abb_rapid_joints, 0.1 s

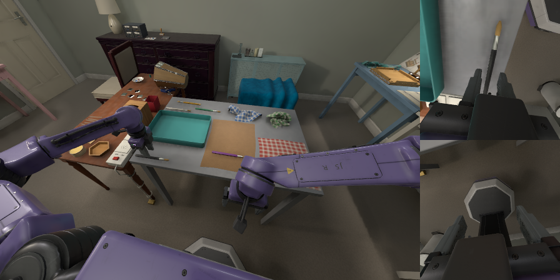R joints 125 28 68 135 88 79 -106, 290 -46 106, 0 0 -100, 0 -100 0, 94. L joints 109 81 65 110 -59 -100 -27, 448 397 56, 0 0 -100, -100 -6 0, 31. Torso joints 637. Base. Camera 127 19 591, 64 15 -75, 23 -97 0
T_ROB_R: MoveAbsJ [125.3,28.2,67.9,134.7,88.3,78.7,-106.2], vmax, fine, tool0;
T_ROB_R: g_MoveTo 94.0;
T_ROB_L: MoveAbsJ [108.8,81.2,65.3,110.2,-58.6,-100.3,-27.1], vmax, fine, tool0;
T_ROB_L: g_MoveTo 31.0;
Set_torso [637.0];
Set_base [0.0,0.0,0.0];

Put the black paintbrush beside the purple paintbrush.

T_ROB_L: MoveAbsJ [108.4,81.1,64.9,110.1,-59.3,-99.2,-27.6], vmax, fine, tool0;
